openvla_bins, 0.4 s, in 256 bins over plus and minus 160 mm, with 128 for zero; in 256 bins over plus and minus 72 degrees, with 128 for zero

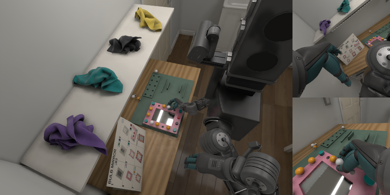R 185 73 1340, -64 44 64, 3 -81 59, 22, tips 14 26 124, 24 63 126, 6 63 125, -11 43 55. L 214 252 617, 11 54 84, 93 25 -28, 96, tips 15 12 123, 21 -106 124, 4 -106 125, -13 -107 122. Base. Camera 1250, -11 -54 -84

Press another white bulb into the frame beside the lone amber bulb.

132 129 129 128 118 133 19 128 128 128 128 128 128 128 128 128 128 128 128 128 128 128 128 128 128 255 128 128 128 128 128 128 128 128 128 128 128 128 128 128 128
